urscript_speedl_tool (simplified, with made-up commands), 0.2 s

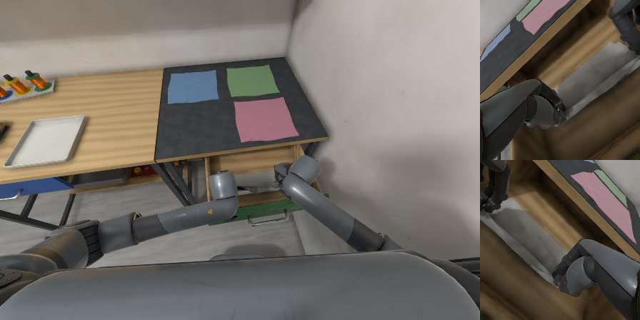R 165 677 318, 7 98 -20, -24 22 95, 0, tips 17 39 121, 23 47 124, 6 46 123, -14 43 56. L -36 676 283, 2 98 -20, 9 -20 -98, 0, tips 17 -47 123, 25 -60 124, 6 -56 124, -14 -43 56. Base. Head -3 57. Camera 1390, 0 84 54, 100 0 0

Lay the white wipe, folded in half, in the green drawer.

right: speedl(in_tool([0.004, -0.023, 0.041, 0.15, 0.04, -0.01]), a=5)
right: rq_move(255)
right: set_thumb([0.000, 0.000, 0.000])
right: set_index([0.000, 0.000, 0.000])
right: set_middle([0.000, 0.000, 0.000])
right: set_ring([0.000, 0.000, 0.000])
left: speedl(in_tool([0.007, 0.024, 0.038, -0.15, -0.01, 0.00]), a=5)
left: rq_move(254)
left: set_thumb([0.000, 0.000, 0.000])
left: set_index([0.000, 0.000, 0.000])
left: set_middle([0.000, 0.000, 0.000])
left: set_ring([0.000, 0.000, 0.000])
set_base([0.000, 0.000, 0.00])
set_head([0.00, 0.00])
